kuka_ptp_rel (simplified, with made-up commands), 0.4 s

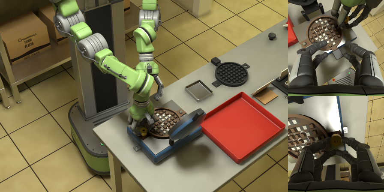R joints -11 7 61 36 132 131 -126, 568 -105 92, 0 0 -100, -2 -100 0, 21, tips 18 -18 146, 18 19 146, -18 4 140, -18 -5 141. L joints -33 -25 45 102 142 103 -113, 475 -21 137, 57 -23 -79, -37 -93 1, 45, tips 18 31 147, 18 -31 147, -18 -30 147, -18 30 147. Torso joints 675. Base. Camera 1483 -592 1390, -60 33 -73, 48 88 0

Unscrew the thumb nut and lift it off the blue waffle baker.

R: PTP_REL {A1 1.15, A2 -0.52, A3 3.83, A4 -5.12, A5 2.00, A6 -3.11, A7 -30.25}
R: GRIP(5.8)
R: SET_index({index_x -1.0, index_y -0.1, index_z 0.0})
L: GRIP(45.8)
